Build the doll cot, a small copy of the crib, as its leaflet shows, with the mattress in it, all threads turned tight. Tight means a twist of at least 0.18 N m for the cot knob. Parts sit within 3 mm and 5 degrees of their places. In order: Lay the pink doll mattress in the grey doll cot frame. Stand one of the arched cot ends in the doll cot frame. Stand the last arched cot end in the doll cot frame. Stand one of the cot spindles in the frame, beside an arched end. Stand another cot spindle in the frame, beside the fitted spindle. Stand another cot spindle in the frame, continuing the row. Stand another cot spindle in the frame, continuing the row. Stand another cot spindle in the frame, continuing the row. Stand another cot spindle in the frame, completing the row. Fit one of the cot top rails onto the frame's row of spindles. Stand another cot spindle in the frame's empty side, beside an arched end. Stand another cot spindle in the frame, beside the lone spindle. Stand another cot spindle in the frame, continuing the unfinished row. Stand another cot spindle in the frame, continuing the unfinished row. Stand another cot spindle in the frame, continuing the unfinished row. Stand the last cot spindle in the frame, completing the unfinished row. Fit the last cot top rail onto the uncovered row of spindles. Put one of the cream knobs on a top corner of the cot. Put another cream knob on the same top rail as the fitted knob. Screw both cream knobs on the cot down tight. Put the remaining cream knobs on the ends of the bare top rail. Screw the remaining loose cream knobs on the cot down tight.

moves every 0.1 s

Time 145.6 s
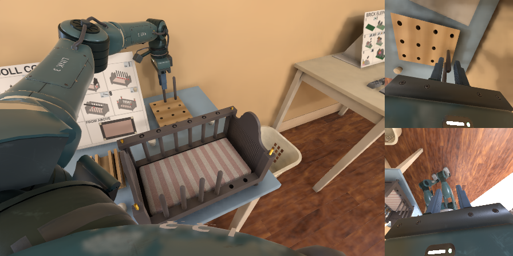C545 R621556258480597484564501423035e624521195 L470603415500600500461500592022e445536345 E536545

hold
hold
hold
hold
L500486500
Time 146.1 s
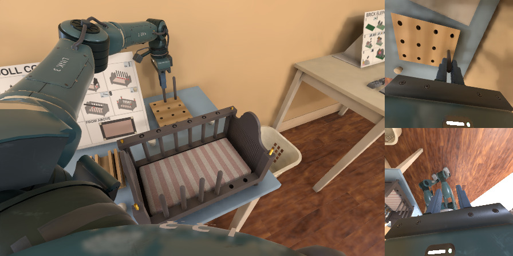C545 R621556258480597484564501423035e624521195 L470603415500600500461500592011e445536345 E536545

L501473499
L504465493
L509467484
L516470470e473476490
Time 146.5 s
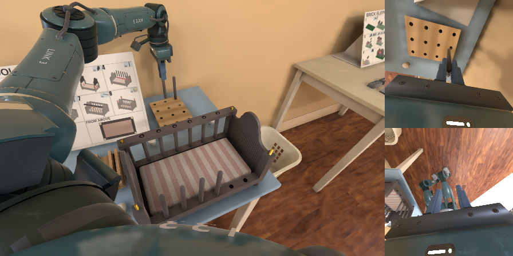C545 R621556258480597484564501423035e624521195 L472590411500600500461500592011e440529343 E536545

L522475458e471478488
L526477451
L526477450
L526476451
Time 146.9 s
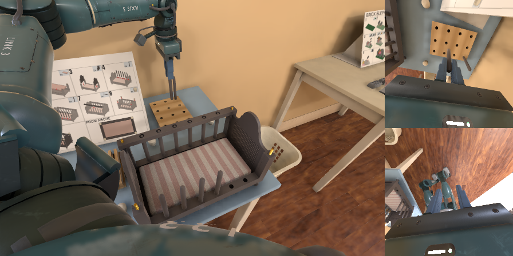C545 R621556258480597484564501423035e624521195 L482579392500600501461499592011e429521338 E536545

L527476450
L527476450
L527476450e500486496
L527476450e504485497
